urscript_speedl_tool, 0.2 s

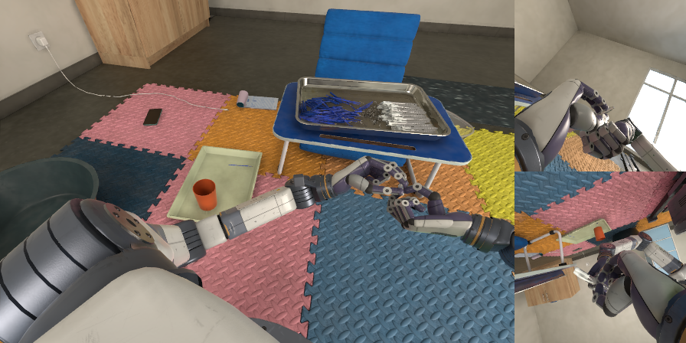R 317 414 349, -36 -21 91, -76 63 -16, 0, tips 18 36 106, 20 54 108, 6 43 67, -10 40 59, -21 39 54. L 297 382 327, 73 -15 -67, -47 61 -64, 4, tips 16 -37 125, 24 -56 125, 7 -57 125, -10 -43 56, -22 -41 51. Base. Head 42 46. Camera 735, 0 72 70, 100 0 0

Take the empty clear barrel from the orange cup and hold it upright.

speedl(in_tool([0.000, 0.000, 0.000, 0.00, 0.00, 0.00]), a=5) # right
rq_move(255) # right
set_thumb([0.000, 0.000, 0.000]) # right
set_index([0.000, 0.000, 0.000]) # right
set_middle([0.000, 0.000, -0.009]) # right
set_ring([0.000, 0.005, -0.008]) # right
set_little([-0.001, 0.006, -0.010]) # right
speedl(in_tool([0.000, 0.000, 0.000, 0.00, 0.00, 0.00]), a=5) # left
rq_move(255) # left
set_thumb([-0.009, 0.044, 0.015]) # left
set_index([0.006, -0.019, 0.005]) # left
set_middle([0.004, -0.023, 0.009]) # left
set_ring([0.000, 0.000, 0.000]) # left
set_little([0.000, 0.000, 0.000]) # left
set_base([0.000, 0.000, 0.00])
set_head([0.00, 0.00])
